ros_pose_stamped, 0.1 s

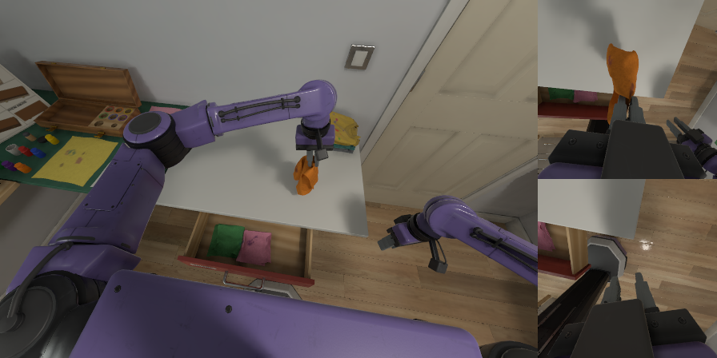R 332 -324 906, -5 13 -99, 33 -93 -14, 28. L 505 -67 1047, 1 -15 -99, -1 -99 15, 9. Base. Head 9 57. Camera 120 9 1520, 53 8 -84, 15 -99 0
right_pose: {position: {x: 0.3325, y: -0.3236, z: 0.9060}, orientation: {x: -0.983, y: -0.167, z: 0.011, w: 0.069}}
right_gripper: {position: 0.0285}
left_pose: {position: {x: 0.5046, y: -0.0675, z: 1.0466}, orientation: {x: 0.997, y: -0.005, z: 0.004, w: 0.075}}
left_gripper: {position: 0.0088}
base: {forward: 0.0000, left: 0.0000, turn_left: 0.000}
head: {pan: 0.149, tilt: 1.000}

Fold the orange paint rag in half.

right_pose: {position: {x: 0.3320, y: -0.3230, z: 0.9065}, orientation: {x: -0.984, y: -0.167, z: 0.011, w: 0.069}}
left_pose: {position: {x: 0.4773, y: -0.0481, z: 1.0354}, orientation: {x: 0.999, y: -0.005, z: -0.002, w: 0.047}}
left_gripper: {position: 0.0042}
